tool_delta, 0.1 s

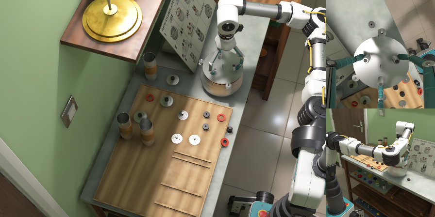R 181 1606 1064, 1 100 0, 21 0 -98, 104, tips 0 -57 199, 50 30 200, -51 30 200. Base. Camera 1747, -4 88 47, 100 4 0

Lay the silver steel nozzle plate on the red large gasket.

R501500492501499500485t500519499i471486497m529485497 B500500500
